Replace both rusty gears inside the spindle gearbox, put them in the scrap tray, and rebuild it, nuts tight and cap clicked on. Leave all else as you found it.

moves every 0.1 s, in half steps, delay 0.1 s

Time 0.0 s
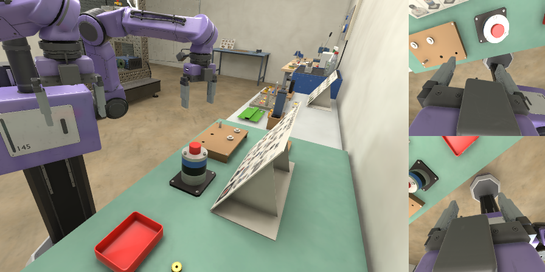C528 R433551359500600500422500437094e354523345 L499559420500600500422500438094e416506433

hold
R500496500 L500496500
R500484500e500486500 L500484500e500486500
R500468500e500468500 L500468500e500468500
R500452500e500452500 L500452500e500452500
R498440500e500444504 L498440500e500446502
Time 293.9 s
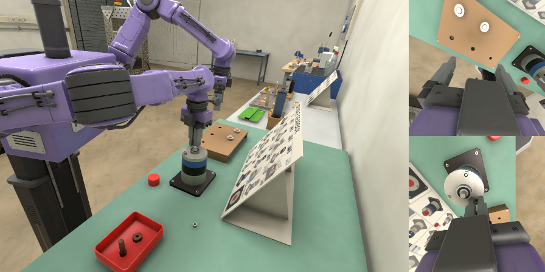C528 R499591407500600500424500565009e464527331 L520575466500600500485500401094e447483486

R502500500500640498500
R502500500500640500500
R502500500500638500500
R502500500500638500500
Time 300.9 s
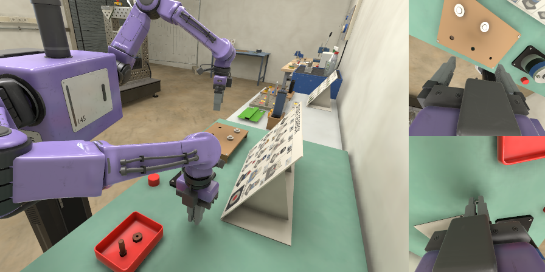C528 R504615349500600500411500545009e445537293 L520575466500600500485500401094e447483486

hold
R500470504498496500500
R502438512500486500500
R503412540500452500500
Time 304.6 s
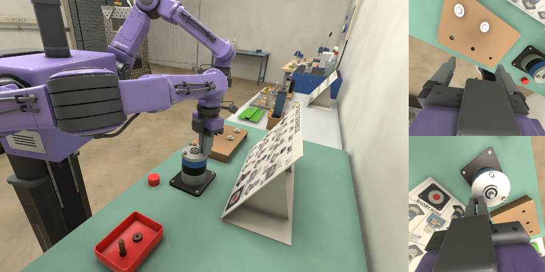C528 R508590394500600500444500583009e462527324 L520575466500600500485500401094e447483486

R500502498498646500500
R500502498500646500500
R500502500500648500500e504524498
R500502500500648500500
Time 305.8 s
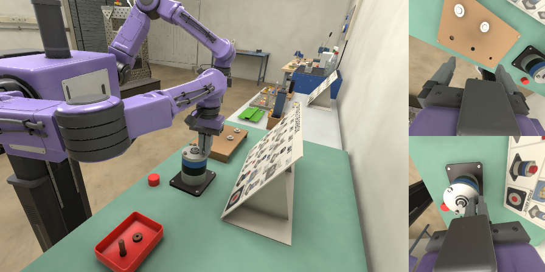C528 R507590394500600500590500457009e463537322 L520575466500600500485500401094e447484486

hold
hold
R500502500500500500500
hold
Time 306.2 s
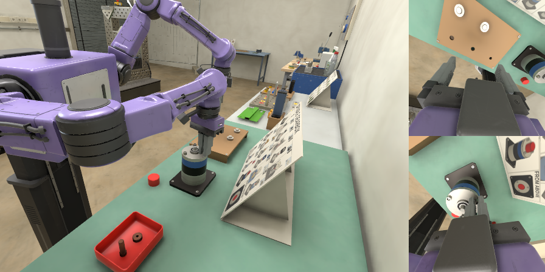C528 R507590394500600500578500437009e463539322 L520575466500600500485500401094e447484486

R500502500500500500510
R500502500500500500506
hold
hold
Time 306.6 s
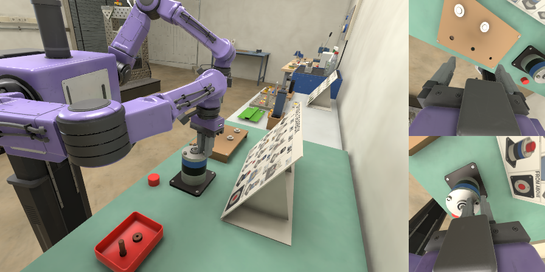C528 R507591394500600500578500437019e463539322 L520575466500600500485500401094e447484486

hold
hold
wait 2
R500498500500478500500
R500492500500442500500
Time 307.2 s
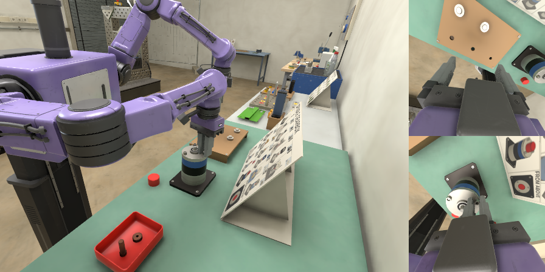C528 R507591394500600500578500437015e463539322 L520575466500600500485500401094e447484486

R500490500500404500500
R500492500500378500500
R500494500500366500500
R500498500500362500500
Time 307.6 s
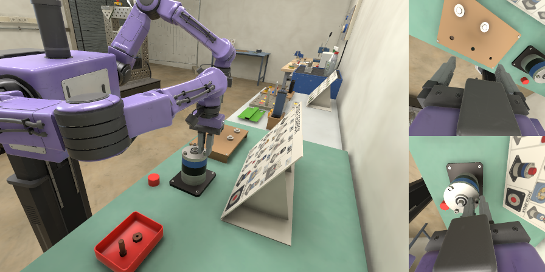C528 R507589394500600500598500478015e463536322 L520575466500600500485500401094e447484486

R500498500500362500500
R500500500500362500500
R500500500500360500500
R500500500500360500500
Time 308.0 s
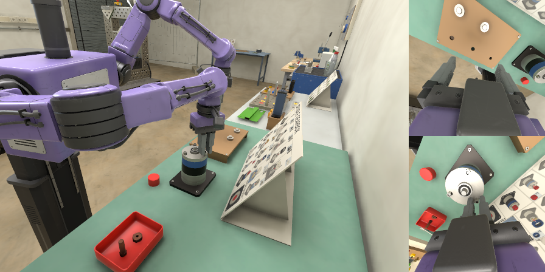C528 R508589394500600500583500556015e462532323 L520575466500600500485500401094e447484486

R500500500500360500500
R500500500500362500500
R500500500500360500500
R500498500500360500500
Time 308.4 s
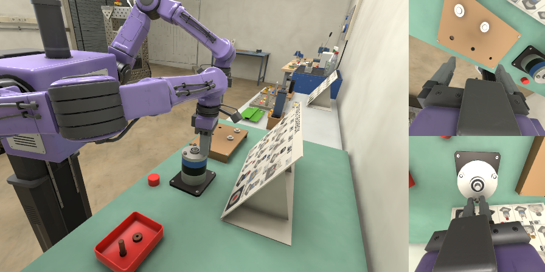C528 R508589394500600500515500599015e462529323 L520575466500600500485500401094e447484486

R500498500500360500500
R500498500500362500500
R500500500500362500500
R498500500500362500500
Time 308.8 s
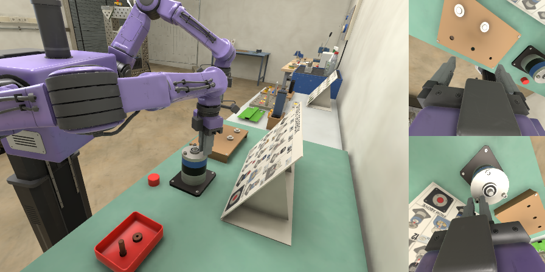C528 R508589394500600500437500578015e462526324 L520575466500600500485500401094e447484486

R500500500500360500500
R500500500500360502500
R500500500500360502500
R500500500500360500500
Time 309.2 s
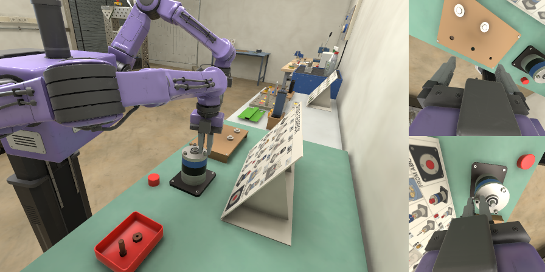C528 R507589394500600500400500507015e461524325 L520575466500600500485500401094e447484486

R500500500500360500500
R500498500500362500500
R500502500500366500500
R500506500500372502500
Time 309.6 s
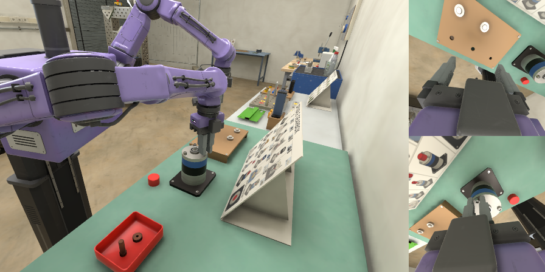C528 R508589394500600500428500431015e461522325 L520575466500600500485500401094e447484486

R498508498500398500500
R500506498500438500500
R498502500500474500485
R500500500
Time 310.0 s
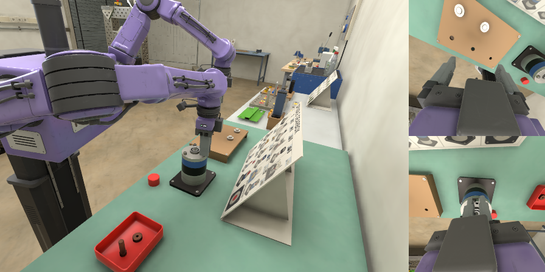C528 R508590394500600500482500402015e461522325 L520575466500600500485500401094e447484486

hold
hold
R500500500500526500500
R500500500500572500500
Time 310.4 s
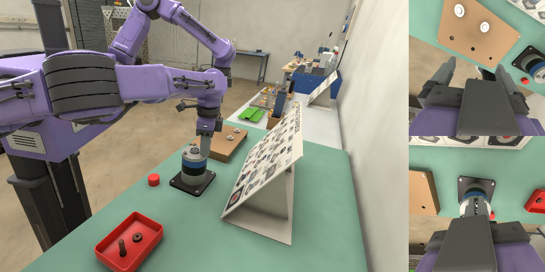C528 R508590394500600500484500401009e461522325 L520575466500600500485500401094e447484486

R500500500500614500500
R500500500500638500500e504514496
R500500500500646500500
R500500500500648500500
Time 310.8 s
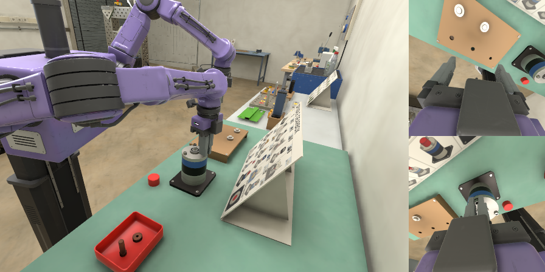C528 R508590394500600500428500431009e461523325 L520575466500600500485500401094e447483486

R500500500500648500500
R500500500500648498500
R500500500500646498500
R500500500500646498500
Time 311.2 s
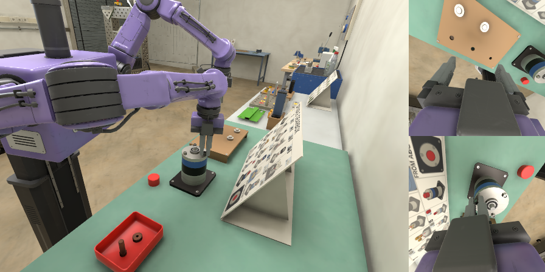C528 R507590394500600500401500511009e461525325 L520575466500600500485500401094e447483486

R500500500500648500500
R502500500500648500500
R502500500500648500500
R502500500500648500500
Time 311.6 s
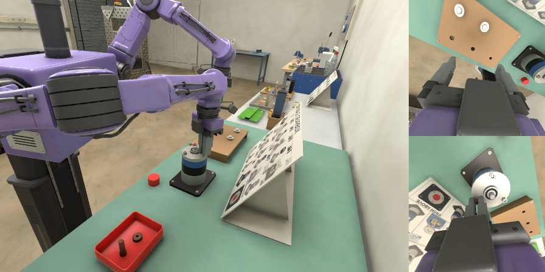C528 R507590394500600500444500583009e462527324 L520575466500600500485500401094e447483486

R502500500500648498500
R502500500498646500500
R502500500498646500500e504522498
R502500500498648500500
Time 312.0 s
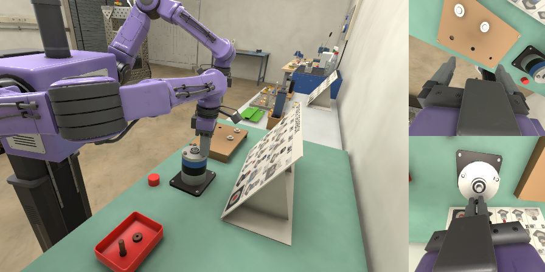C528 R507591394500600500527500596009e462529323 L520575466500600500485500401094e447483486

R502500500500648500500
R502500498500648500500
R502500498500648500500
R502500498498648500500
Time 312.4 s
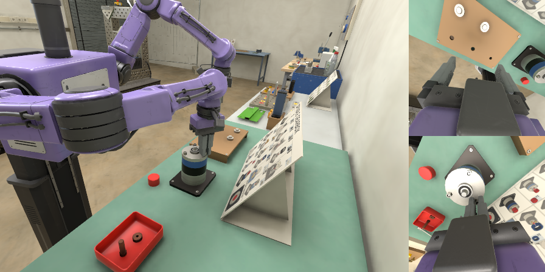C528 R507591394500600500591500541009e463533323 L520575466500600500485500401094e447483486

R500500498498648500500
R500500498498648500500
R500500498500622500500
R500500498500574500500
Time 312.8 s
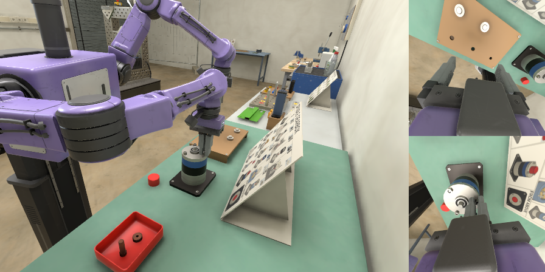C528 R507591394500600500590500456009e463537323 L520575466500600500485500401094e447483486

R500500498500532500500
hold
hold
hold
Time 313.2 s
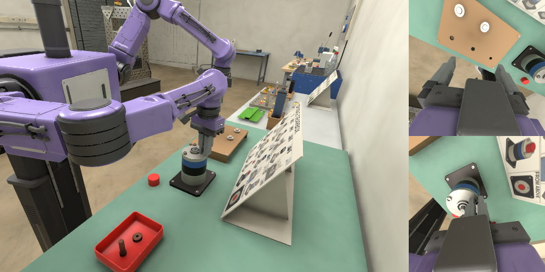C528 R508591394500600500578500437009e463539322 L520575466500600500485500401094e447483486

R500500498500498500510
R500500498500498500506
hold
hold
R500498502500494500500
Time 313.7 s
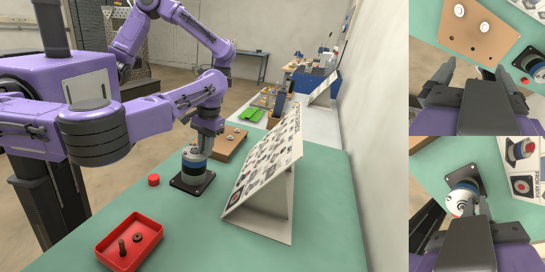C528 R508591394500600500578500437015e463539322 L520575466500600500485500401094e447483486

R500494502500462500500
R500490500500422500500
R498492500500388500500
R498494500500372500500
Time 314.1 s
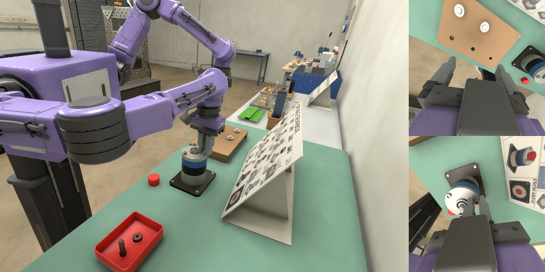C528 R508590394500600500588500453015e463537323 L520575466500600500485500401094e447483486

R498498500500364500500
R500500500500362500500
R500500500500360500500
R500500500500360500500
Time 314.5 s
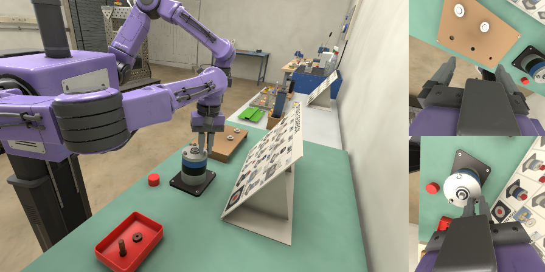C528 R507589394500600500596500529015e463533323 L520575466500600500485500401094e447483486

R500498500500360500500
R500500500500362500500
R500498500500362500500
R500500500500362500500
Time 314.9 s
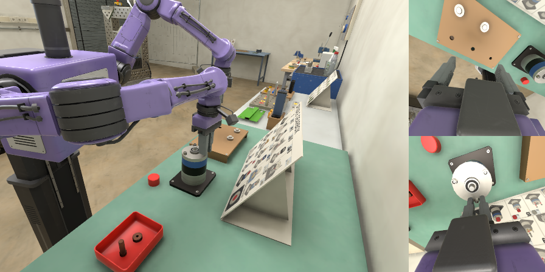C528 R508589394500600500544500590015e462530323 L520575466500600500485500401094e447483486

R500500500502360500500
R500500500500360502500
R500500500500360500500
R500498500500362500500
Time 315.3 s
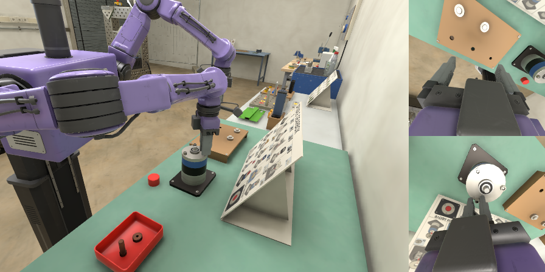C528 R508589394500600500464500593015e462527324 L520575466500600500485500401094e447483486

R500498500500362500500
R500500500500360500500
R500500498500360500500
R498500500500360502500
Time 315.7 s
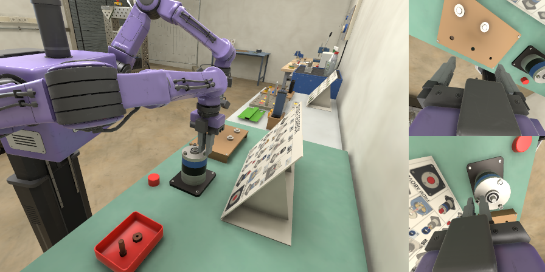C528 R508589394500600500407500537015e461525325 L520575466500600500485500401094e447483486

R500500500500362502500
R500500500500362502500
R500498500500360500500
R500500500500362500500
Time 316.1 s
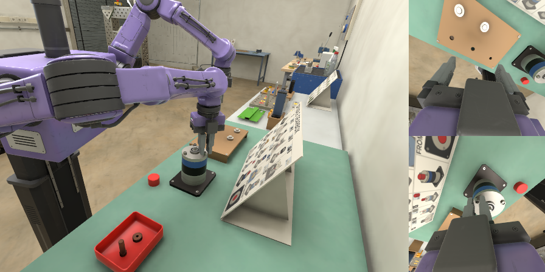C528 R508589394500600500410500457015e461523325 L520575466500600500485500401094e447483486

R498504500500368500500
R498510500500382500500
R500508500500418500500
R500506500500458500485
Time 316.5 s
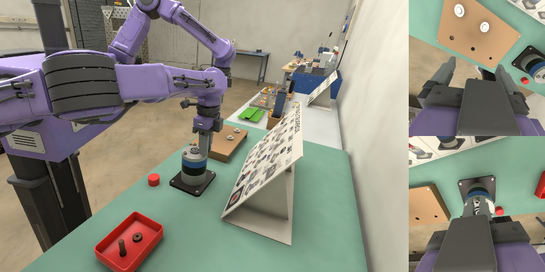C528 R507590394500600500467500406015e461522325 L520575466500600500485500401094e447483486

hold
hold
R500500500
R500500500500508500500
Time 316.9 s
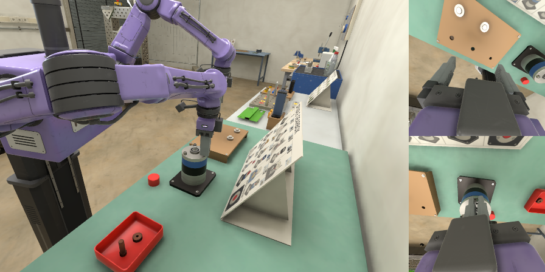C528 R508591394500600500485500401009e461522325 L520575466500600500485500401094e447483486

R500500500500548500500
R500500500500594500500
R500500500500628500500e504516496
R500500500500642500500
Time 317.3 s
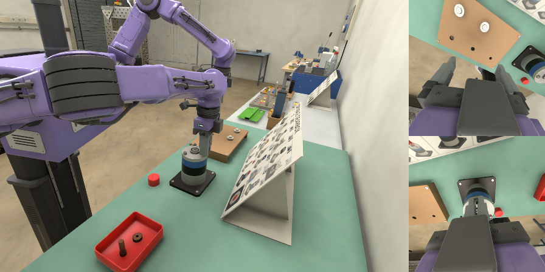C528 R508591394500600499453500412009e461522325 L520575466500600500485500401094e447483486

R500500500502646500500
R500500500502648500500
R500500500500648500500
R500500500500648500500
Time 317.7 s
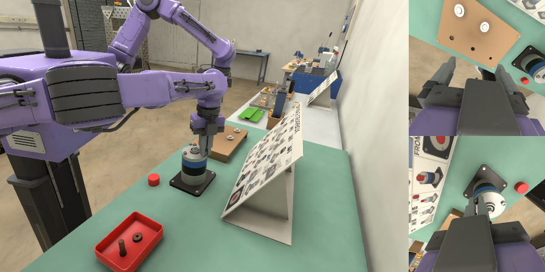C528 R507591394500600500402500478009e461525325 L520575466500600500485500401094e447483486

R500500500500648498500
R500500500500648498500
R500500500500648500500
R500500500500648500500
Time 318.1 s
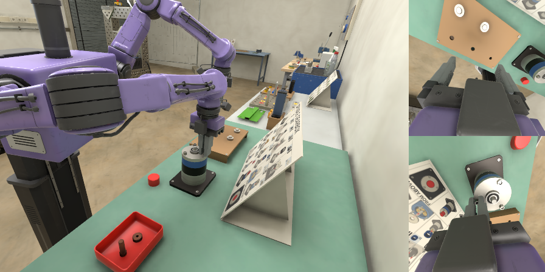C528 R507591394500600500421500561009e462527324 L520575466500600500485500401094e447483486

R502500500500646500500
R502500500500646500500
R502500500500648500500
R502500500500648500500
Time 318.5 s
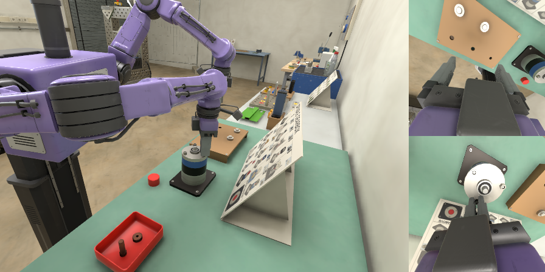C528 R507591394500600500495500600009e462529324 L520575466500600500485500401094e447483486

R502500500500648500500
R502500500498646500500
R502500500498648500500
R502500498498648500500
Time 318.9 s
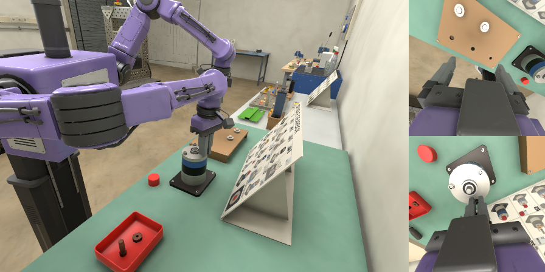C528 R507591394500600500573500568009e463532323 L520575466500600500485500401094e447483486

R500500498500648498500e504528496
R500500498500646498500
R500500498500648500500
R500500498500640500500
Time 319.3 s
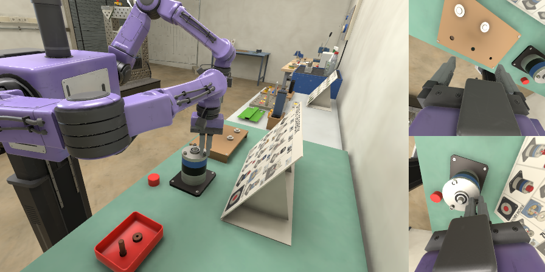C528 R507591394500600500599500488009e463536323 L520575466500600500485500401094e447483486

R500500498500600500500
R500500500500552500500
hold
hold
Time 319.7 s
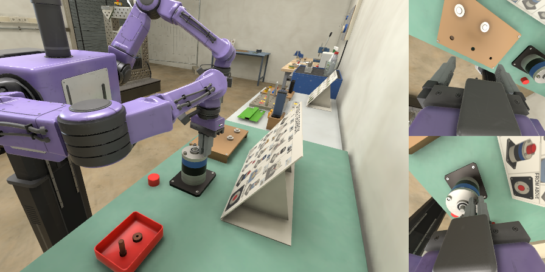C528 R507591394500600500578500438009e463539322 L520575466500600500485500401094e447483486

hold
R500500498500500500510
R500500498500500500506
hold
hold
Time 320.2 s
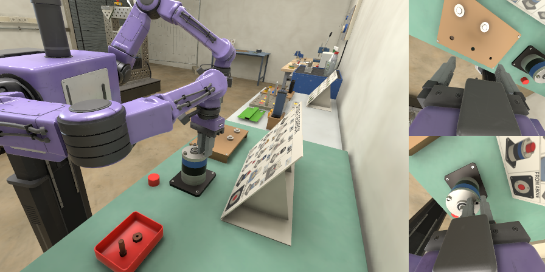C528 R508591394500600500578500437015e463539322 L520575466500600500485500401094e447483486

R500500500500494500500
R500494502500460500500
R500488500500422500500
R500488500500390500500
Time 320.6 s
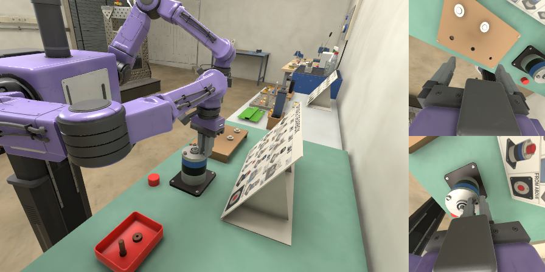C528 R508591394500600500582500442015e463539322 L520575466500600500485500401094e447483486

R498494500500372500500
R500498500500364500500
R500500500500362500500
R500500500500362500500
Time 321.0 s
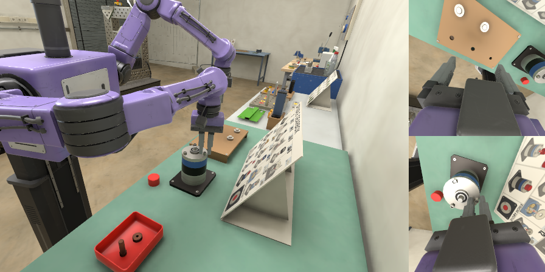C528 R507589394500600500600500508015e463534323 L520575466500600500485500401094e447483486

R498500500500360500500
R500498500500360500500
R500500500500360500500
R500500500500362500500
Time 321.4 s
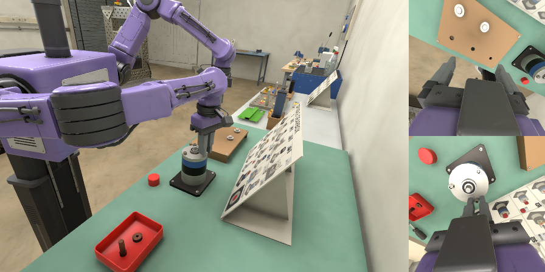C528 R507589394500600500561500579015e462531323 L520575466500600500485500401094e447483486

R500500500500362500500
R500498500500360500500
R500498500500360500500
R500500500500360500500
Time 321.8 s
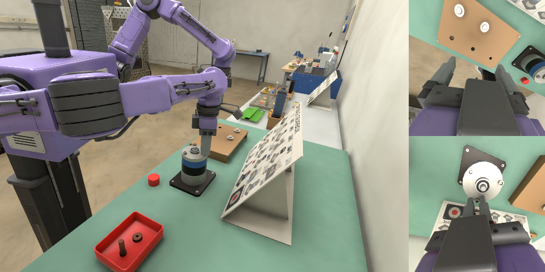C528 R508589394500600500484500599015e462528324 L520575466500600500485500401094e447483486

R500500500500362502500
R500500500500362502500
R500500500500360500500
R500500498502360500500
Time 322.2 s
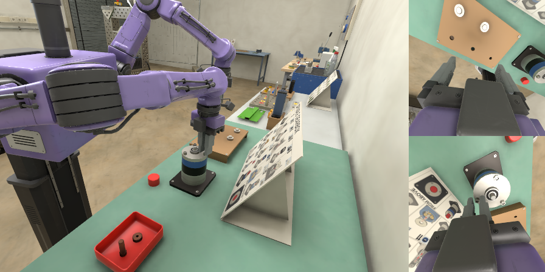C528 R508589394500600500417500555015e462525325 L520575466500600500485500401094e447483486

R498498500502360500500
R500498500500362500500
R500500500500362500500
R500500500500360500500
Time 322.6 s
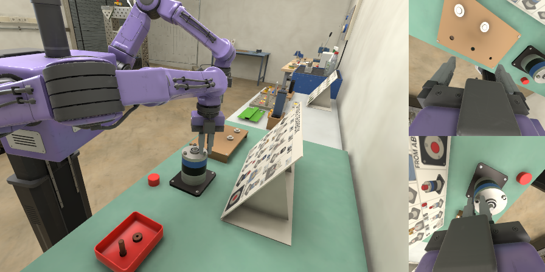C528 R508589394500600500403500476015e461524325 L520575466500600500485500401094e447483486

R500500500500362500500
R500506500500368500500
R498512500500382500500
R500510500500418500500
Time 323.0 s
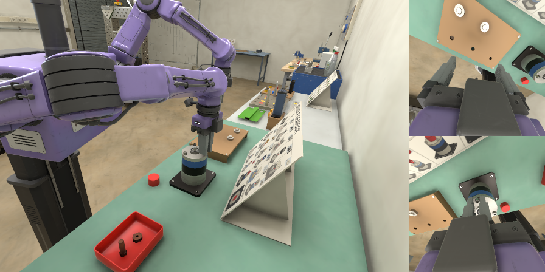C528 R508589394500600500451500413015e461522325 L520575466500600500485500401094e447483486

R500506500500456500485
hold
hold
hold
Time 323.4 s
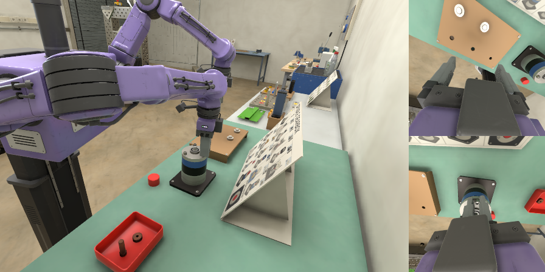C528 R508591394500600500485500401015e461522325 L520575466500600500485500401094e447483486

hold
hold
R500500500500508500500
R500500500500550500500
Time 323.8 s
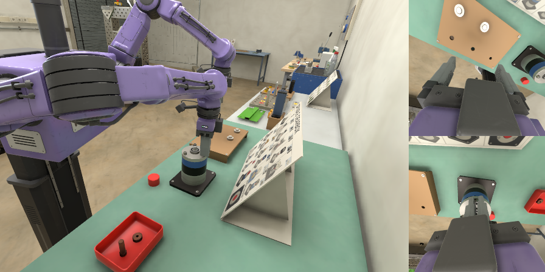C528 R508591394500600500485500401009e461522325 L520575466500600500485500401094e447483486

R500500500500596500500
R500500500500630500500
R500500500500642500500e502512496
R500500500500646500500
